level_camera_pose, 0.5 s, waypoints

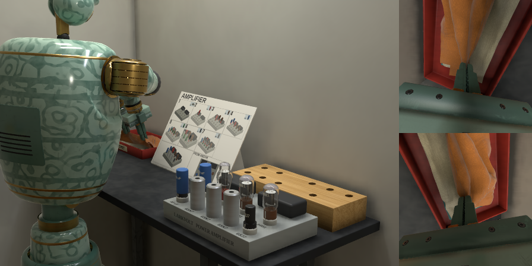R -230 558 2212, 24 95 20, 74 -31 59, 2. L -315 557 2324, 25 95 19, -74 31 -60, 2. Base. Camera 624, 0 24 97, 100 0 0
R443639803524595520574469559002 L421639831525595519426531440002 B500500500

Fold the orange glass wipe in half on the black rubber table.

R438644799520597516576474560003 L416645827521597516425526439003
